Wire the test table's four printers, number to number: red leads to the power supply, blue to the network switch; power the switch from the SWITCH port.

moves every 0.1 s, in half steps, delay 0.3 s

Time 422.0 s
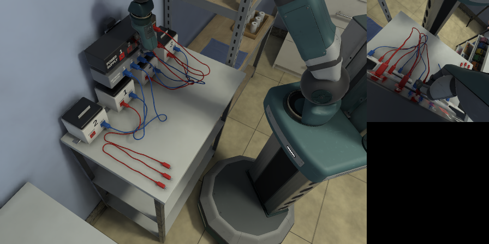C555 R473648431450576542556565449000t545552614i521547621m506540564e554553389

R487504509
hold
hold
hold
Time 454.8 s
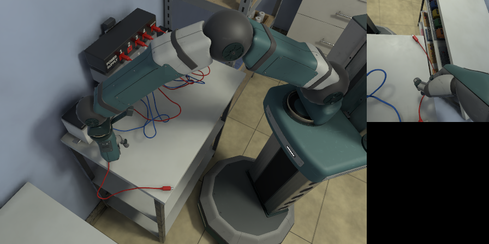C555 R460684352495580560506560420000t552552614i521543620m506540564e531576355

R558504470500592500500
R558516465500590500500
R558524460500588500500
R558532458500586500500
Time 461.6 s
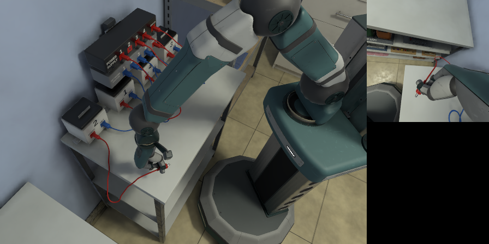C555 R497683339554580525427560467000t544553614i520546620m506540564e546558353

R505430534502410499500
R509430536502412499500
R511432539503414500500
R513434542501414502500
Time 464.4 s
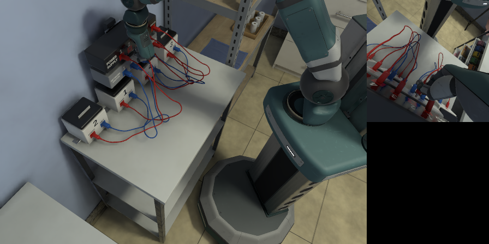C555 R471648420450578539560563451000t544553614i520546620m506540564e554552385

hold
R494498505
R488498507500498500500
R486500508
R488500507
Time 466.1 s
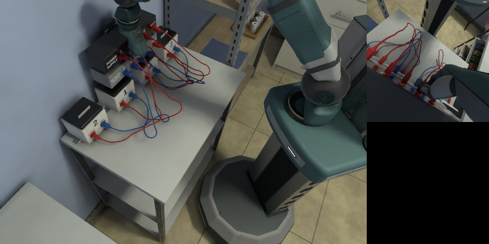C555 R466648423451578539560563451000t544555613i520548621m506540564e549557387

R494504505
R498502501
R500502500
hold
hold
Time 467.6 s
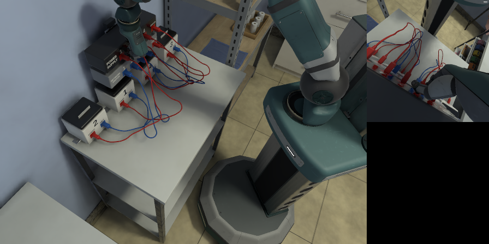C555 R466648423450578539560563451000t553542617i520547620m506540564e550556386

hold
hold
R503498500
R506494495
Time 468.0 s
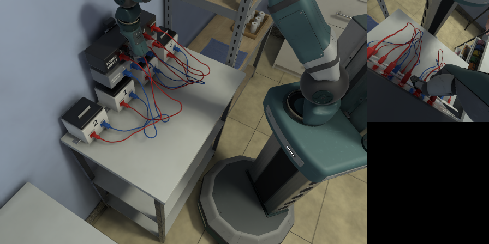C555 R466648423450578539560563451000t562550610i520547620m506540564e550556386

R518482487
R533472478500498500500i500498499
R556466464500496500500t499500501
R572466453500496500500t494501503
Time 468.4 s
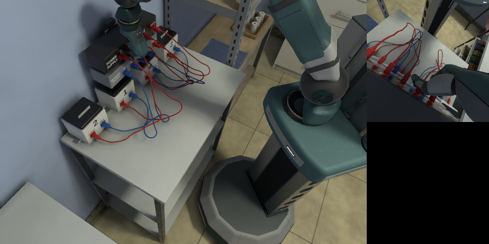C555 R467647422450578539560563451000t563552609i520546620m506540564e550555386

R586468445500496500500t492501504
R595472440500496500500t492501503
R601476441500500500500t495501502
R606478442501504502500t497501501
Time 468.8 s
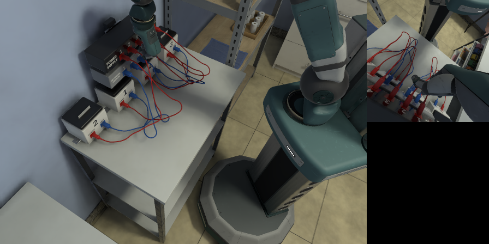C555 R479640414449577538561564452000t559552611i520545619m506540564e561547381

R610482444501506504500
R610484447501508504500t499500500
R593488454500508503500
R571490465500508503500
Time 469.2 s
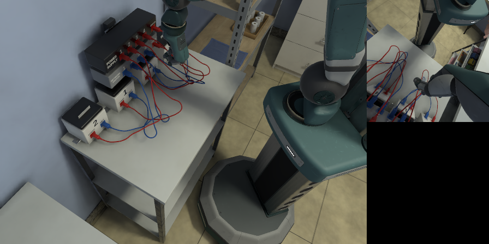C555 R500636403447576538559565452000t552553614i520545619m506540564e581537374

R543496478
R522498489
hold
hold
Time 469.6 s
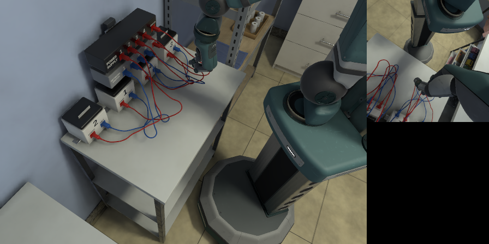C555 R518633395446574541554567450000t552553614i520545619m506540564e603534367

R500500500
hold
Rt494500502i500501500
Rt499500500
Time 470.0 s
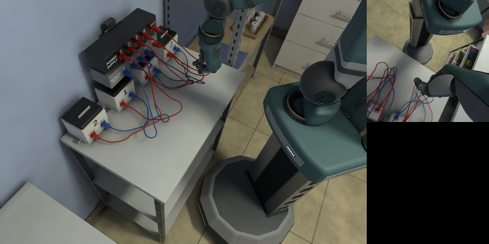C555 R520633394447574541554567449000t552553614i520545619m506540564e606534367

Rt499500500
Rt499500500
Rt500500501
hold
Rt499500500
Rt499500500
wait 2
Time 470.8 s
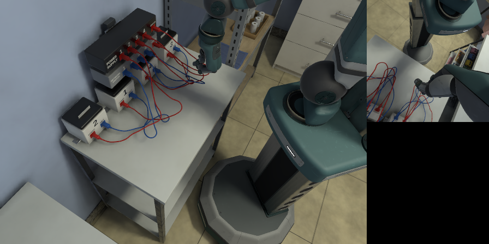C555 R520633394447574541555567449000t548553615i520545619m506540564e606534367

Rt504500498
hold
Rt504500499
Rt503500499
Rt504500499
hold
Rt493500502
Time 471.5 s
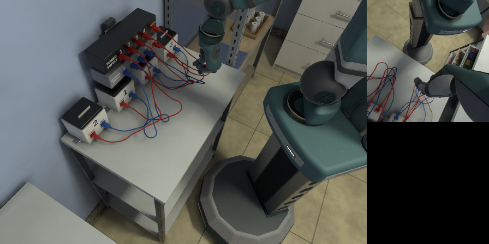C555 R520633394447574541555567449000t552553613i520545619m506540564e606534367

Rt503501498
Rt504501498
Rt504500498
Rt503500499
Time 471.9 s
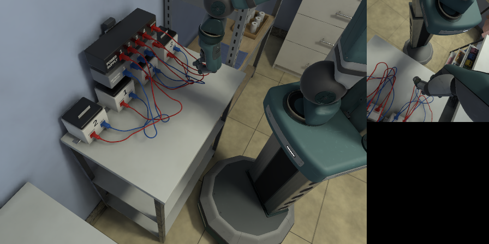C555 R520633394447574541554567449000t554553613i520545619m506540564e606534367

hold
hold
hold
hold
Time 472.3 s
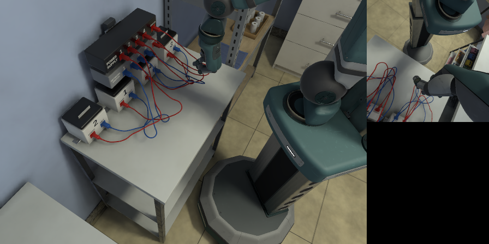C555 R520633394447574541554567449000t557554611i520545619m506540564e606534367

hold
hold
hold
hold
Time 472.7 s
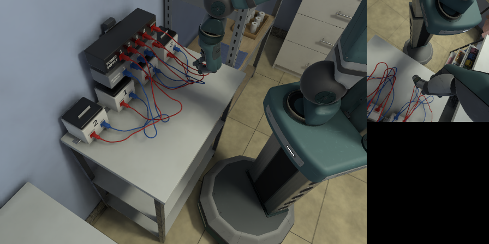C555 R520633394447574541555567449000t559553611i520545619m506540564e606534367

hold
hold
hold
hold
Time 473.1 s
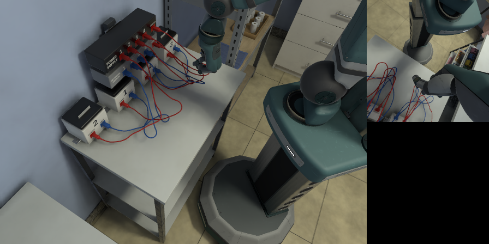C555 R520633394447574541555567449000t559553611i520545619m506540564e606534367

done
